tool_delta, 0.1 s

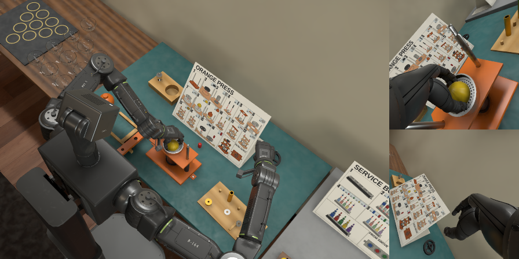R 281 1247 671, 6 91 42, 13 -42 90, 19, tips 12 18 104, 13 61 105, 5 36 62, -8 33 56, -18 33 50. L -21 1476 824, -1 100 -1, -91 -1 -42, 44, tips 13 -8 105, 20 -65 106, 5 -64 105, -8 -35 47, -18 -36 43. Base. Camera 1622, 4 85 52, 100 -5 0

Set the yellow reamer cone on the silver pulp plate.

R500500500500500500500t500500500i500500500m500500500r500500499l500500500 L501500499500500500485t500499500i500501500m500501500r500500500l500500500 B500500500
